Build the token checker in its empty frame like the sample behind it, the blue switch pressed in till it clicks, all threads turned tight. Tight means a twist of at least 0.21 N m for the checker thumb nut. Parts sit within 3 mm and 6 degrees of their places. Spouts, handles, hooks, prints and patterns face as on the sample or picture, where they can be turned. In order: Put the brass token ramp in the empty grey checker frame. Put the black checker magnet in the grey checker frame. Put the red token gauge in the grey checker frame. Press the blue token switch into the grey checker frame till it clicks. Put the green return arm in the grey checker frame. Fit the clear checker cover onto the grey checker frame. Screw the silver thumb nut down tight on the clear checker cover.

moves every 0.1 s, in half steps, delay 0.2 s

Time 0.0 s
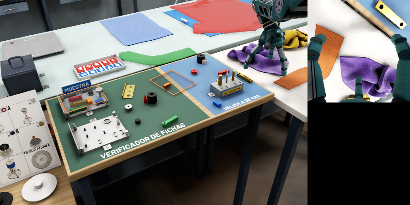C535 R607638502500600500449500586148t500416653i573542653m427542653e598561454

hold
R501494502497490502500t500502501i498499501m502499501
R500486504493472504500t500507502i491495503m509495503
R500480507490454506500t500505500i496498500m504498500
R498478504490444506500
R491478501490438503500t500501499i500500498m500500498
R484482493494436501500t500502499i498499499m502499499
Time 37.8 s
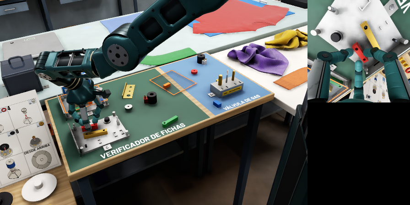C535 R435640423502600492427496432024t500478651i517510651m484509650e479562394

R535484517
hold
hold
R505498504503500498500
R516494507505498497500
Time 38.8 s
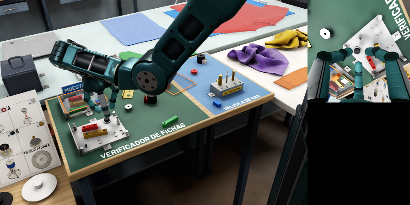C535 R453631429508600501435506425033t500475652i521512653m479512652e495577389

R626496545490508503500
R626500542494518501500
R628502537497528502500
R628506529500534500500
R630508524500538500500
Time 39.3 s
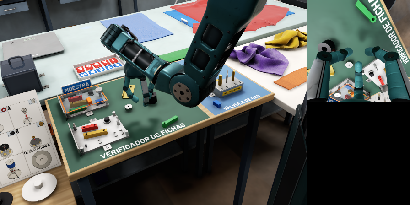C535 R485629439505600492431497428033t500475652i521512653m479512652e517587389

R631510518501542497500
R631510514503546498500
R627512512505550497500
R622514510506552499500
R613512511508550498500
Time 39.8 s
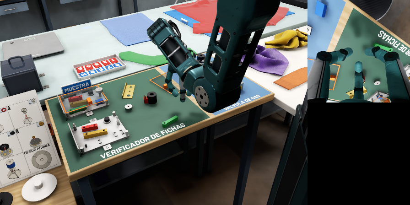C535 R521632445500600492408497462033t500475652i521512653m479512652e533590386

R598510513510544497500
R577512513509536495500
R555516512507528496500
R533516509505518497500
R515510505
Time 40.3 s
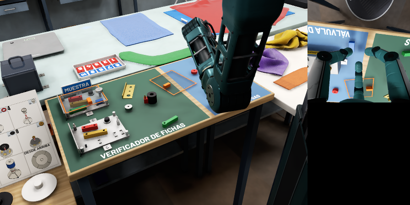C535 R543634448499600498400499495033t500475652i521512653m479512652e537591385

hold
hold
hold
R498510501
R497522502
R498528501
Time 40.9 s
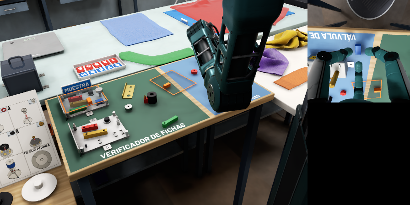C535 R546636449500600500400500500033t500475652i521512653m479512652e538591385

R500528500t500502500i498499500m502499500
R500524500t500503499i495497498m503498499
R500516500t500502500i499499500m501499500
R500508500t500503499i496498498m503498499
Rt500500501i501501501m500500501
